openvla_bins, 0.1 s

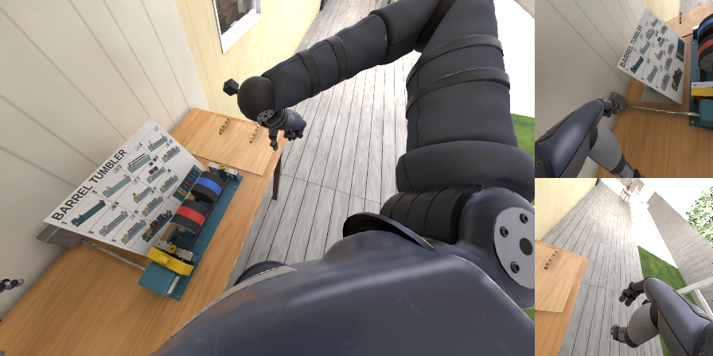R 43 -109 525, 0 53 85, 67 -63 39, 42, tips 15 18 124, 23 75 125, 6 75 125, -10 40 66, -22 39 60. L -548 293 375, 0 53 85, 42 77 -48, 96, tips 15 19 120, 21 -112 121, 4 -113 122, -12 -113 118, -28 -110 98. Base. Camera 1554, 0 -52 -85

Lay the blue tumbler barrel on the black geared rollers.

done
